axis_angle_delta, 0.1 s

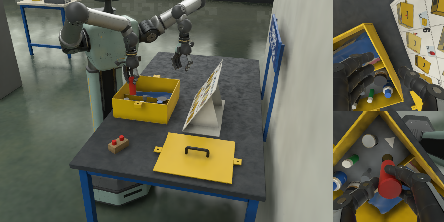R 299 20 190, -3 -1 -100, -99 -15 3, 32, tips 0 -24 144, 23 2 145, 0 26 146, -23 15 146. L 385 301 243, 1 -1 -100, 95 33 0, 41, tips 0 26 145, 23 -33 146, 0 -32 147, -23 -33 147. Base. Camera 1802 -623 912, -75 44 -49, 50 87 1

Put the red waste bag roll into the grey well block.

right position: 0.1 0.0 -1.7; rotation: -0.06 1.00 -0.06 0.4; gripper: 1.7; thumb: 0.0 1.6 -0.5; index: 0.0 -0.1 -0.1; middle: 0.0 -1.3 -0.4; ring: 0.0 -1.4 -0.5
left position: 0.0 0.0 0.0; gripper: 4.1; thumb: 0.0 0.0 0.0; index: 0.0 0.0 0.0; middle: 0.0 0.0 0.0; ring: 0.0 0.0 0.0
base: 0.0 0.0 0.0
